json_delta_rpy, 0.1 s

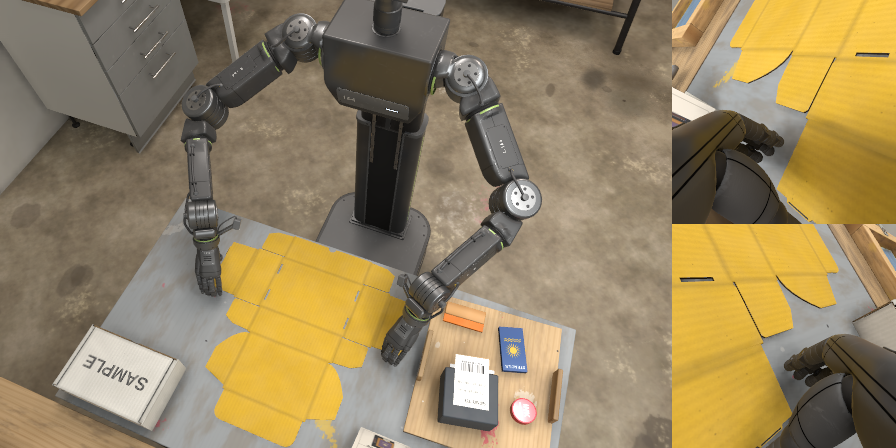R 605 -251 885, -10 -11 -99, 90 42 -14, 81, tips 13 -10 103, 18 89 104, 3 90 105, -11 90 102, -24 88 86. L 603 251 886, -11 11 -99, -90 41 14, 81, tips 13 10 103, 18 -89 104, 3 -90 105, -11 -90 102, -24 -88 86. Base. Camera 1042 275 2109, -49 -20 -85, -37 93 -1

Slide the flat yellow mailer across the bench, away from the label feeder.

{"right": {"position": {"x": 0.0, "y": 0.1, "z": -3.2}}, "left": {"position": {"x": 0.0, "y": 0.2, "z": -3.3}}}
